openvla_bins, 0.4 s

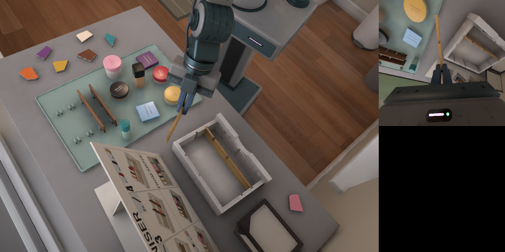R -16 -45 667, -27 70 66, 92 38 -3, 4. Camera 721, 14 -45 -88

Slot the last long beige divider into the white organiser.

157 150 128 155 100 83 0
